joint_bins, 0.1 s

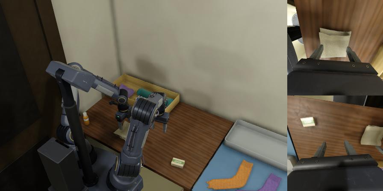R joints -35 15 -23 110 -16 60 10, 391 -167 171, 0 0 -100, -19 98 0, 60. L joints -4 34 23 113 -41 53 -36, 394 88 75, 0 1 -100, 100 0 0, 78. Torso joints 493. Base. Camera -607 -828 1376, 62 47 -63, 57 -82 -5

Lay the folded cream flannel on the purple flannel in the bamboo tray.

128 128 128 128 128 128 128 140 126 132 126 128 125 125 131 180 128 128 128 128
